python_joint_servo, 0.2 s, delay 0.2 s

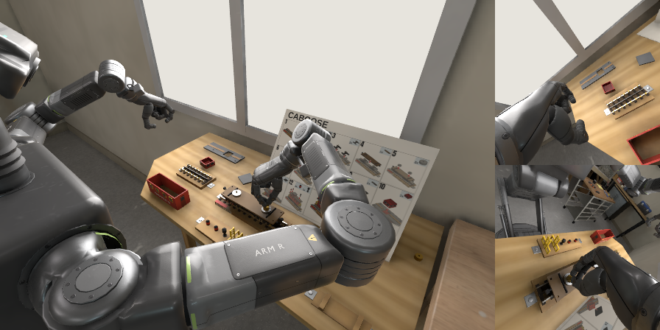R joints 90 36 -85 80 123 -87 -83, 465 -130 89, 0 0 -100, -60 80 0, 0, tips 15 42 123, 23 54 125, 6 54 124, -10 40 64, -21 39 58. L joints 78 73 -52 120 72 -86 43, 450 327 197, 0 0 -100, -100 0 0, 23, tips 17 -20 106, 17 -74 107, 6 -44 74, -10 -40 66, -21 -39 59. Torso joints 263. Base. Camera 26 -451 586, 62 55 -56, 65 -76 -3
right.servo_j([1.569, 0.634, -1.481, 1.399, 2.152, -1.525, -1.451])
right.gripper.move(0.000)
right.move_thumb(0.015, 0.042, 0.123)
right.move_index(0.023, 0.054, 0.125)
right.move_middle(0.006, 0.054, 0.124)
right.move_ring(-0.010, 0.040, 0.064)
right.move_little(-0.021, 0.039, 0.058)
left.servo_j([1.368, 1.269, -0.899, 2.092, 1.255, -1.502, 0.747])
left.gripper.move(0.023)
left.move_thumb(0.017, -0.020, 0.106)
left.move_index(0.017, -0.074, 0.107)
left.move_middle(0.006, -0.044, 0.074)
left.move_ring(-0.010, -0.040, 0.066)
left.move_little(-0.021, -0.039, 0.059)
torso.move(0.263)
base.move(0.000, 0.000, 0.000)

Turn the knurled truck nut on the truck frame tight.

right.servo_j([1.589, 0.611, -1.509, 1.375, 2.164, -1.554, -1.507])
right.gripper.move(0.003)
right.move_thumb(0.015, 0.037, 0.124)
right.move_index(0.023, 0.056, 0.125)
right.move_middle(0.006, 0.056, 0.125)
right.move_ring(-0.010, 0.040, 0.066)
right.move_little(-0.021, 0.039, 0.060)
left.servo_j([1.369, 1.270, -0.899, 2.092, 1.257, -1.502, 0.747])
left.gripper.move(0.024)
left.move_thumb(0.016, -0.020, 0.107)
